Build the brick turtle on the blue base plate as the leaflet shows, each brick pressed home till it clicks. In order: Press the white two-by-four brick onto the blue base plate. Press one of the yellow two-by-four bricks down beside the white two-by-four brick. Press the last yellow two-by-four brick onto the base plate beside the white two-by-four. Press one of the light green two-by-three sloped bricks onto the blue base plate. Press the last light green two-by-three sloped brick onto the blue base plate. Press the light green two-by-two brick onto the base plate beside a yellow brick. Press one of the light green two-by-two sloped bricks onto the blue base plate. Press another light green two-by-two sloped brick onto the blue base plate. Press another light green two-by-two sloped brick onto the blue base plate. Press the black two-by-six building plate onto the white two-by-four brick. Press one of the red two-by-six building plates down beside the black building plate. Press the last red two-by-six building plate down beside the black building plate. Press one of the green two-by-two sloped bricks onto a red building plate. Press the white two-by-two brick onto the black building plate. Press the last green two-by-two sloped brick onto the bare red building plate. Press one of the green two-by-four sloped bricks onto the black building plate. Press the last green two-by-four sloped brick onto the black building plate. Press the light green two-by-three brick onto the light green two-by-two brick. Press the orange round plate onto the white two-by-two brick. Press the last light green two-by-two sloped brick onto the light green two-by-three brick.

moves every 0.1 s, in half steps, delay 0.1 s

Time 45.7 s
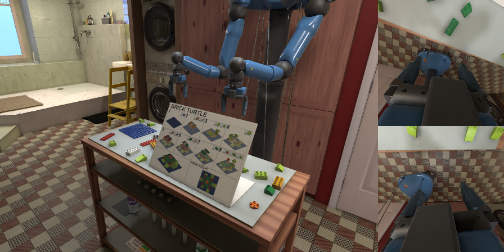C521 R483591611500600500414500551094e555556635 L555591523500600500414500551094e623543562

hold
L502506501
L502518504
L506540509
L506564515
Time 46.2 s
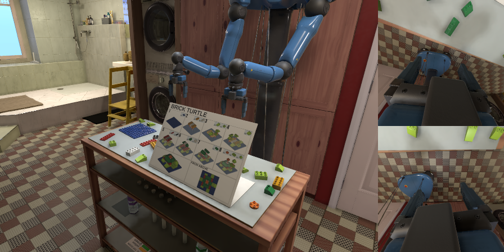C521 R483591610500600500414500551094e555556635 L555594523500600500414500551094e624543562

L508584519
L512596521
L512598521
L510588520
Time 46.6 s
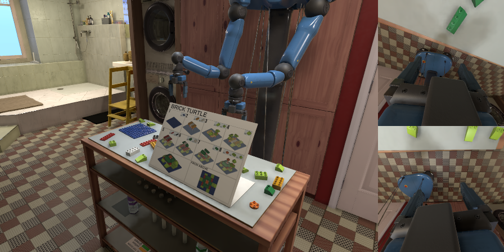C521 R483591610500600500414500551094e555556635 L557613527501600500414500551094e627546565

L506566515
L506542509
L502520504
L500506503
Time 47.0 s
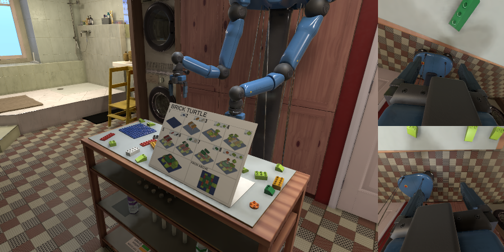C521 R483591610500600500414500551094e555556635 L559626530500600500414500551094e627546566

hold
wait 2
B501499499
B505496498
L500500500 B510492496
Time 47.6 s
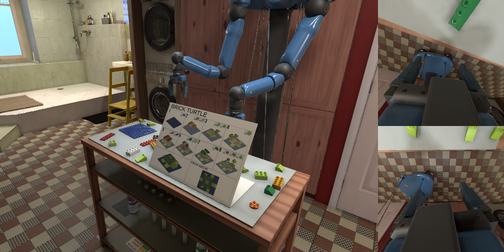C521 R483591610500600500414500551094e555556635 L558626530500600500414500551094e626546566

B515487493
B520483491
B524480489
B528477487
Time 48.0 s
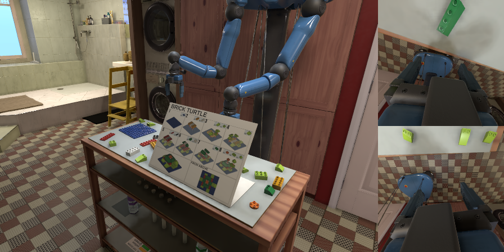C521 R476590611500600500415500553094e548556634 L549626529500600500415500553094e618546563

B530474486
B532472485
B534471484
B535471484
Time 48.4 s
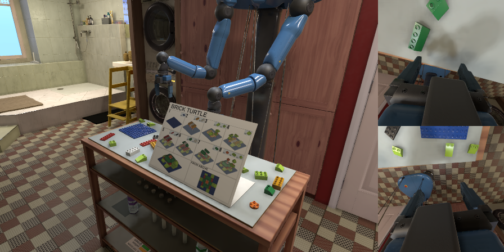C521 R458591612500600500417500557094e531556632 L528626527500600500417500556094e598546558

B535470484
B535470484
B534471484
R502498501 B532473485
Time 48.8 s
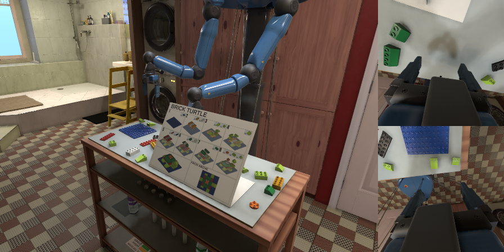C521 R438591614500600500420500561094e512556631 L503626526500600500420500561094e575546554

B529475486
B527477488
B523480489
B519484491
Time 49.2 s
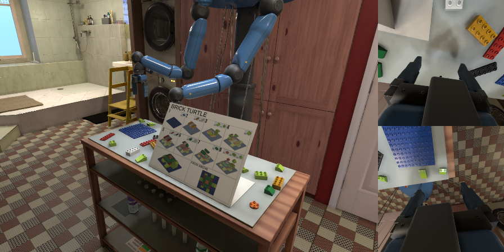C521 R420591617500600500423500564094e496556631 L482627526500600500423500564094e555546551

B515488493
B510492496
B505496498
hold
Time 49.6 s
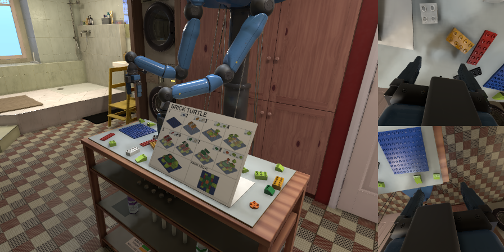C521 R411591619500600500425500566094e487556631 L471627526500600500425500566094e545546549

hold
hold
hold
hold
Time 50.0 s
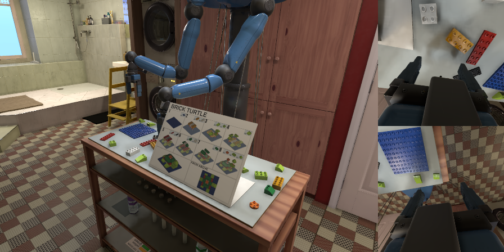C521 R412591619500600500425500566094e487556631 L472626527500600500425500566094e545546549

R497500496500502500500
R502494487498508504500
R507486472496518507500
R515474447491534509500
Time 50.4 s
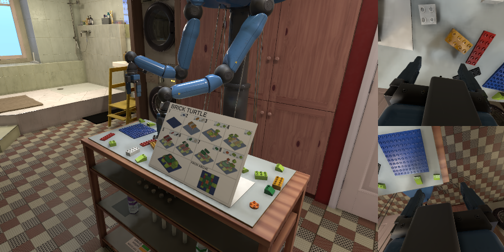C521 R411591618500600500426500567094e487556630 L471626527500600500425500566094e545546549

R519464422488550512500
R523456400482562509500
R527450386477570506500
R527448382474574503500
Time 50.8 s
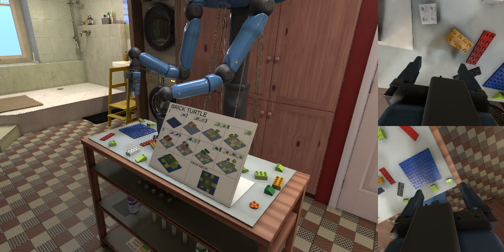C521 R415583602490599493454502589094e491557628 L471626527500600500425500566094e545546549

R526448384471574499500
R529448383470574494500
R531446384470572489500
R529446383470572488500
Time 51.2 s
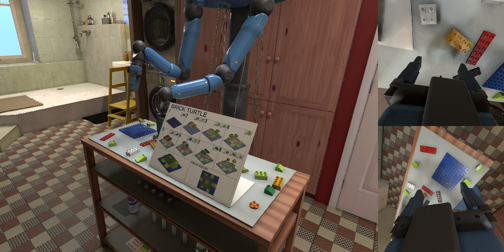C521 R421572576482597481509521597094e490556623 L471626526500600500425500566094e545546549

R529446383470572483500
R531448384472570480500
R531448384474570476500
R531448384477570475500
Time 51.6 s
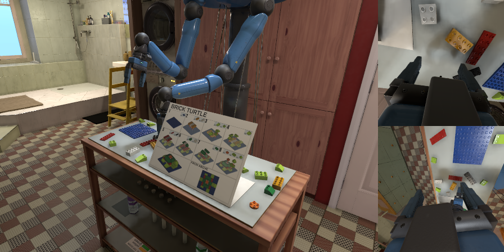C521 R428560550480594471560535572094e485553612 L471626527500600500425500566094e545546549

R531446384479568474500
R532446386480568472500
R531448388483568471500
R527452400488564474500
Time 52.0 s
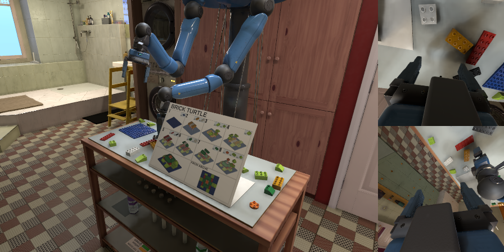C521 R435549525482592466593528526094e481545595 L471626526500600500425500566094e545546549

R524460416493554479500
R518472442495538484500
R511482465498524490500
R503490486
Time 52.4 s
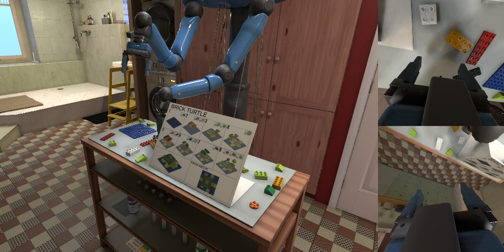C521 R440540506484593468598512485094e479536580 L471626526500600500425500566094e545546549

R501496498499502497500
R501500503498500499500
R500500500
hold
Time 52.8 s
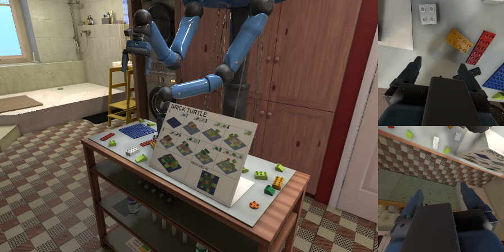C521 R441539504485594468598509480094e479534579 L471626527500600500425500566094e545546549

L502498501500500500468
L504488500
L510476498
L521452499
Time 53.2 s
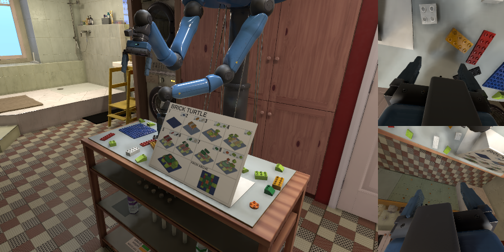C521 R441539504484593468598510480094e479534579 L471626527500600500425500566094e546546550

L531430500
L538412499
R502498501 L541404498
L538410499
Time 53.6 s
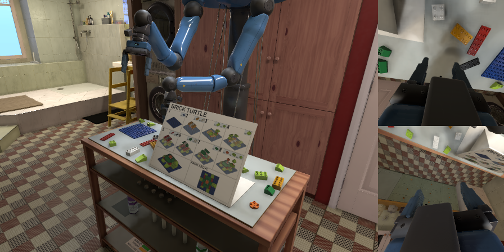C521 R441539504484593468598510480094e479534579 L478611526500600500425500566062e554551551

L532422498
L522444500
L513466500
L507486499
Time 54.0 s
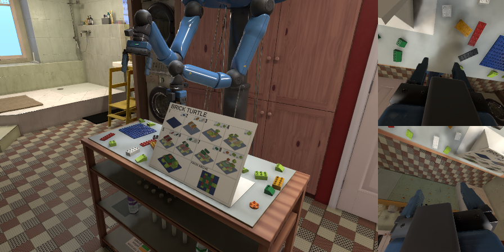C521 R441539504484593468598510480094e479534579 L485594526499600500425500566062e558552552

L503496499
hold
hold
R500502500 L500502500
R500512500e500512500 L500512500e500512500
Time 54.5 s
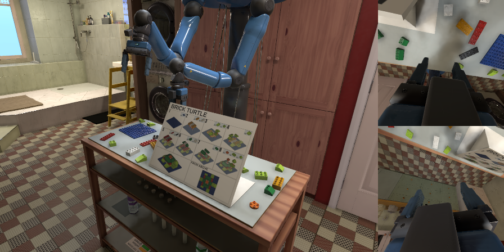C521 R441539504484593468598510480094e479534579 L485592526500600500425500566062e559553552

R502526501e500528500 L500526500e500528500
R500540500e500540500 L500538500e500540500
R500548500e501544503 L500548500e502542501
R500550500e503544504 L500550500e502542501
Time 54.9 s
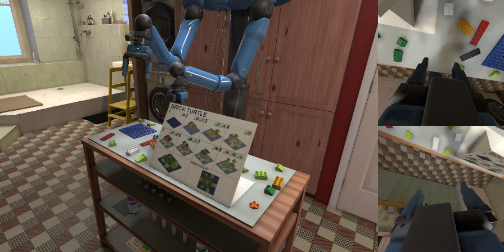C521 R441545504484593468598510480094e479539579 L486598526500600500425500566062e559558552

R500544500e501542503 L500544500e500540500
R501538503e500540500 L500540500e500540500
R501538503e500540500 L499538502e500540500
R500538500e500540500 L501538503e500540500
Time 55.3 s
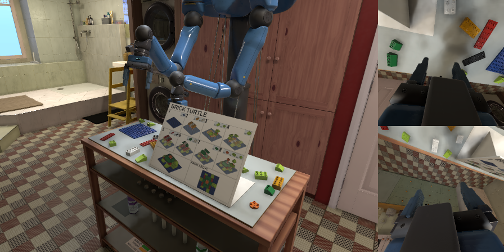C521 R441555504484593468598510480094e479549579 L485608526500600500425500566062e559567552

R500538500e499538497 L500538500e500540500
R500540500e500540500 L500540500e500540500
R500540500e500540500 L500538500e500540500
R500538500e500540500 L502538501e500540500
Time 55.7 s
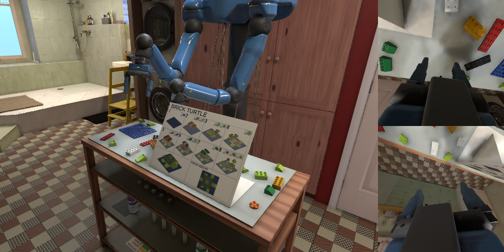C521 R441564504484593468598510480094e479558579 L485617526500600500425500566062e559576552

R502536501e499538497 L502538501e500540500
R502530501e497536496 L500532500e498540499
R500520500e496528494 L500520500e496532498
hold
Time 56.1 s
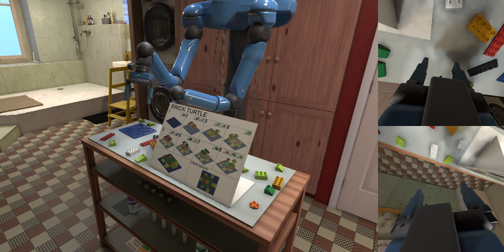C521 R441572504484593468598510480094e479566579 L485626526500600500425500566062e559585552

hold
hold
hold
hold
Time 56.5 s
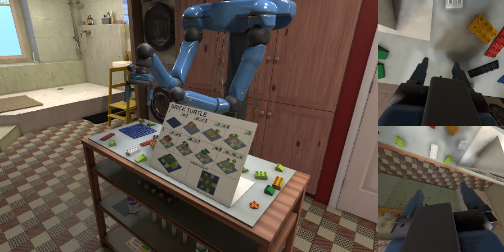C521 R441573504484593468598510480094e479568579 L485626526500600500425500566062e558586552

R500508500504490502460
R497518501508476506460
R493532501512456512460
R490546502517436515500
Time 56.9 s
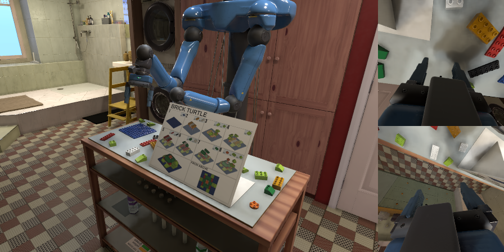C521 R441575504485594469599512489094e479568579 L485626526500600500425500566062e559586552

R488558501521420517460
R487564503522408518464
R487566503522402518500
R486566502522402518500
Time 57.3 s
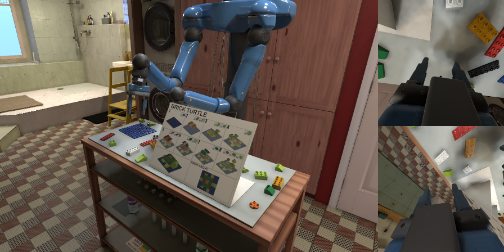C521 R439585504488596475590521539054e478569580 L485626526500600500425500566062e559586552

R486566502522402515500
R487566503519400512500
R487566503518400509500
R486566502517400506500
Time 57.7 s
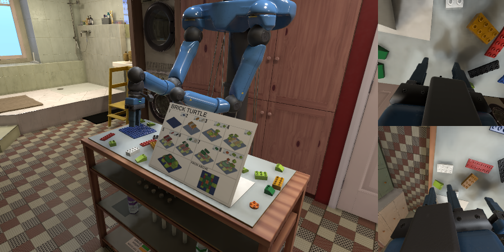C521 R435602505493599485526516595030e477568580 L485626526500600500425500566062e559586552

R486566502516398504500
R487566503515400501500
R490560502513410500500
R490554502509424500500
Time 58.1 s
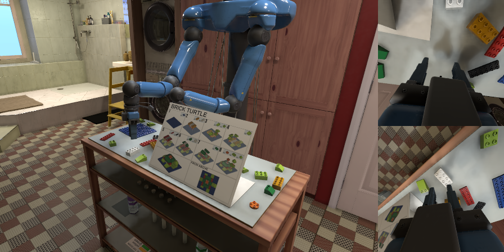C521 R432617505498600495453504588030e474564577 L485626526500600500425500566062e559586552

R493542501505446498500
R497530501503468499500
R500518500502484501500
R500508500
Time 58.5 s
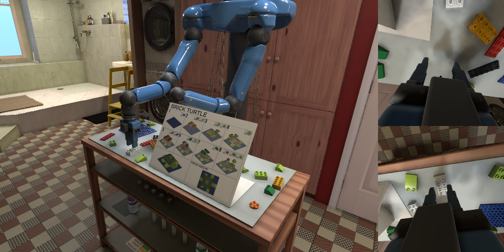C521 R431627505500600500420500560030e471560574 L485626526500600500425500566062e559586552

hold
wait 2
R500500500
hold
hold
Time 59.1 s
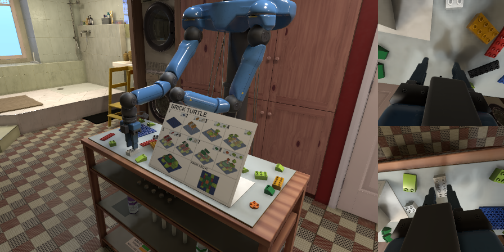C521 R430628505500600500419500558030e471559573 L485626526500600500425500566062e559586552

hold
hold
hold
R502498501
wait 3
R501506503
R500512504
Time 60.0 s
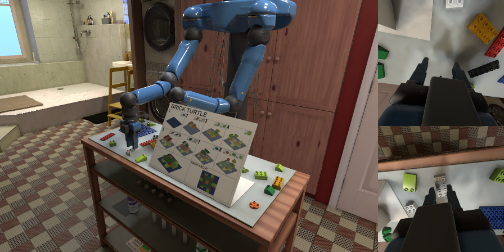C521 R431628505500600500419500558030e471559573 L485626526500600500425500566062e559586552

R500516504
R501516503
R502512501
R500508500
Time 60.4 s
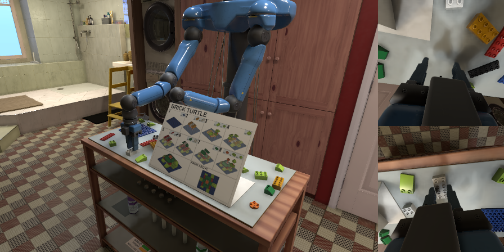C521 R431631506500600500419500558030e471560574 L485626526500600500425500566062e559586552

hold
hold
hold
R500502500500498500483
hold
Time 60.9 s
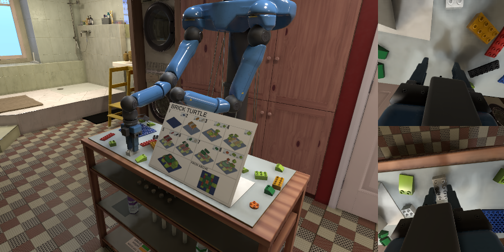C521 R431632506500600500419500558030e471559574 L486626526500600500425500566062e559586552

hold
hold
hold
hold
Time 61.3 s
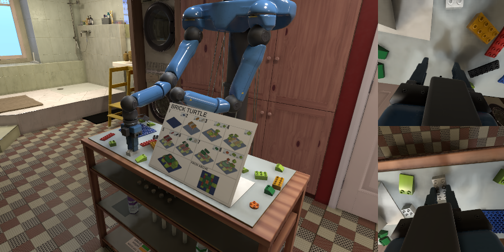C521 R431632506500600500418500558025e471559574 L486626526500600500425500566062e559586552

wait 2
R500496500 L512500490
R501488503 L525500477
R501478507 L547500459
R499468515500502500500 L570498441
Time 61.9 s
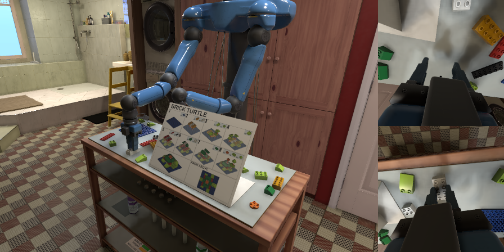C521 R431631506500600500418500558025e471560574 L488626523500600500425500566062e560587552

R498464535500504500500 L588500425500502500500
R495466555501504498500 L597500416500504500500
R491474581501506498500 L601498414498514499500
R489480599500508500500 L603498413498526499500
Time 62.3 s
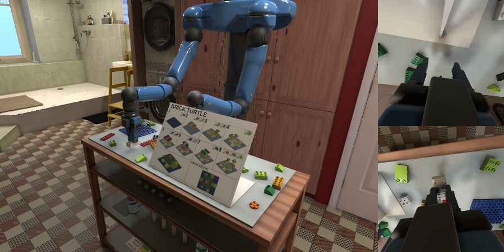C521 R430624513500600500420500560025e473567581 L506626508499600501426499567062e570589551

R489490617500508500500 L603500413498538499500
R488496628501510498500 L602498412498548499500
R487500634503510499500 L604498411499554497500
R485502633502510501500 L604498411499556497500
